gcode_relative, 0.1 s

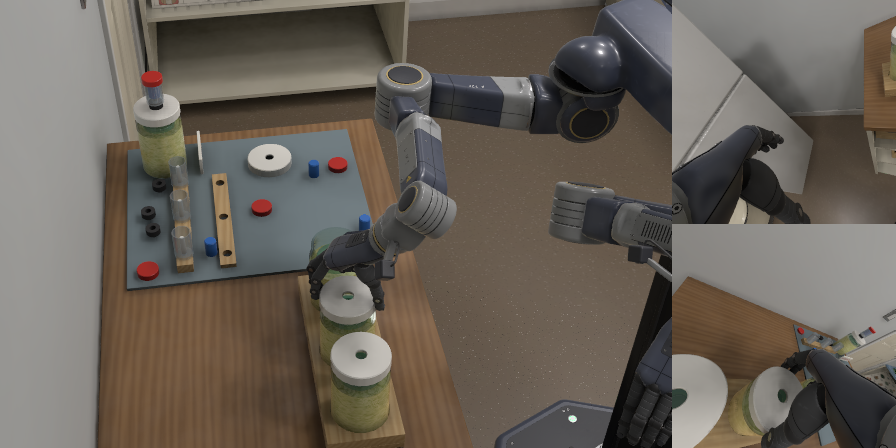R 561 -197 1026, 0 0 -100, 61 -80 0, 89, tips 12 -7 124, 25 97 125, 6 97 125, -10 43 56, -22 42 51. L 356 237 1084, -1 0 -100, -94 -34 0, 96, tips 15 12 123, 21 -106 124, 4 -106 125, -13 -107 122, -28 -104 102. Base. Camera 1147 697 2158, -39 -62 -67, -84 54 0

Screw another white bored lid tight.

T1 G91 G1 X0.4 Y-0.3 Z1.9 A0.0 B0.0 C0.0 S95.9
T1 M100 (thumb) 0.4 -2.6 -0.6
T1 M100 (index) 0.0 3.5 -0.5
T1 M100 (middle) 0.0 3.8 0.0
T1 M100 (ring) 0.1 -0.6 2.1
T1 M100 (little) -0.2 -0.5 1.6
